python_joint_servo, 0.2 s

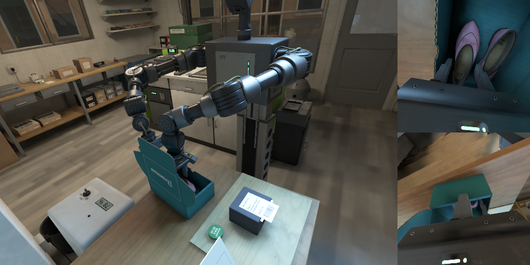R joints 82 27 -99 85 -54 8 60, 567 -103 908, 0 45 -89, -100 3 1, 0. L joints 87 -7 -116 64 -66 8 72, 554 -2 866, 0 0 -100, 100 -2 0, 54. Torso joints 791. Base. Camera 959 545 1500, -61 -60 -52, -67 74 -8
right.servo_j([1.430, 0.471, -1.731, 1.491, -0.941, 0.136, 1.051])
right.gripper.move(0.000)
left.servo_j([1.515, -0.127, -2.020, 1.111, -1.151, 0.138, 1.265])
left.gripper.move(0.054)
torso.move(0.791)
base.move(0.000, 0.000, 0.000)

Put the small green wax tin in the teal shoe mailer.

left.servo_j([1.582, -0.098, -1.969, 1.184, -1.206, 0.156, 1.291])
left.gripper.move(0.072)
